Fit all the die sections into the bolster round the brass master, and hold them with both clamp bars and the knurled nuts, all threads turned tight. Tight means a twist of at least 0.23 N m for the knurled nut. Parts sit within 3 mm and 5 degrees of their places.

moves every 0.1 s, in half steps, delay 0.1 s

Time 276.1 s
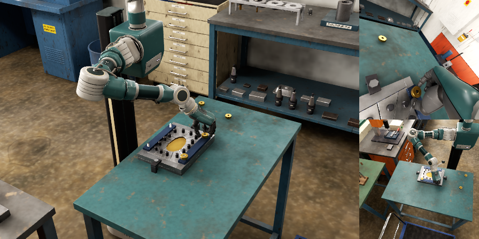C533 R517739593500600500600500507017t515524624i515569625m506544574r490540566l479539559e420663562

R499498504500514500500t500503501i500495500e494518498
R499500504499530502500i500495500e501526496
R497500501499556502500t500504500i500500499e510532495
R497502501497580501500t500502499i500497499e530532494
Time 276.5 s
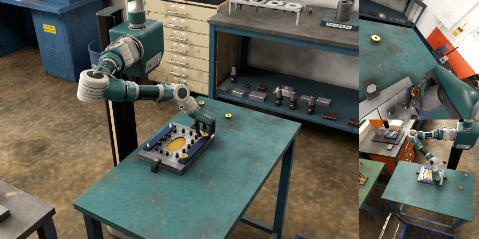C533 R517739593500600500600500492013t515527625i515566626m506544574r490540566l479539559e420666561

R497500501498598499500t501507498i501491498m500500499r500500499l500500499
R499498504498610499500t501512497i502483496m500500497r500500497l500500497
R501498504498618499500t502516495i503480494l501500497
R500498506497620501500i503483494m500500497r500500497e632494516
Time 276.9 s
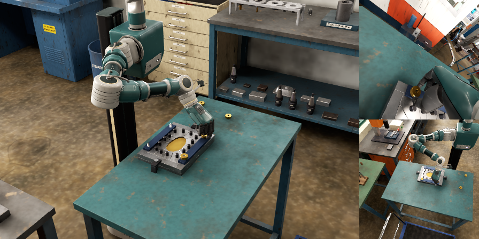C533 R517739593500600500571500429010t513529624i515563625m506544572r490540564l479539557e431670561

R500498506497622501500t505517495i503484495m500500497r500500497l501501498
R502498507499624502500m500500497l500500498e616486531
R504498508499624502500i502485495m500500497r500500497l500500498e607452540
R504498506499624502500t507517496m500500497r500500497l500500498e595426549
